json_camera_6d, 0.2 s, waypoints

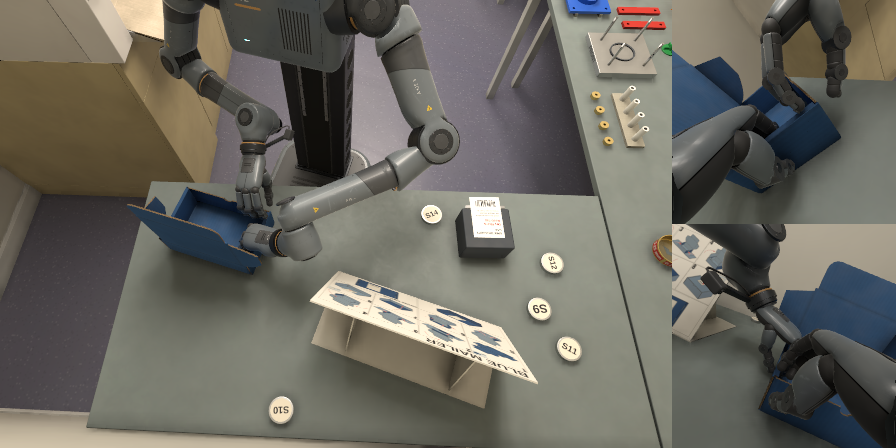R -183 -44 1056, 19 75 63, -30 66 -69, 31, tips 17 24 124, 26 73 124, 6 70 125, -15 70 121. L -195 54 1062, -16 35 92, 93 36 3, 6, tips 16 -36 123, 25 -59 124, 6 -59 123, -14 -60 120. Base. Camera 1020, -1 -41 -91
{"right": {"position": [-0.183, -0.044, 1.056], "rotation": [0.934, 0.060, -0.352, -0.303, 0.657, -0.691], "gripper": 0.031, "thumb": [0.017, 0.024, 0.124], "index": [0.026, 0.073, 0.124], "middle": [0.006, 0.070, 0.125], "ring": [-0.015, 0.070, 0.121]}, "left": {"position": [-0.195, 0.054, 1.062], "rotation": [0.320, -0.864, 0.389, 0.933, 0.359, 0.029], "gripper": 0.006, "thumb": [0.016, -0.036, 0.123], "index": [0.025, -0.059, 0.124], "middle": [0.006, -0.059, 0.123], "ring": [-0.014, -0.060, 0.120]}, "base": [0.000, 0.000, 0.000]}

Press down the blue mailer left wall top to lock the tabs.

{"right": {"position": [-0.184, -0.035, 1.075], "rotation": [0.937, 0.076, -0.341, -0.300, 0.677, -0.672], "gripper": 0.029, "thumb": [0.017, 0.024, 0.124], "index": [0.025, 0.070, 0.125], "middle": [0.006, 0.069, 0.124], "ring": [-0.015, 0.070, 0.121]}, "left": {"position": [-0.195, 0.055, 1.062], "rotation": [0.321, -0.865, 0.386, 0.932, 0.360, 0.032], "gripper": 0.000, "thumb": [0.018, -0.043, 0.121], "index": [0.025, -0.056, 0.123], "middle": [0.006, -0.057, 0.122], "ring": [-0.014, -0.061, 0.120]}, "base": [0.000, 0.000, 0.000]}
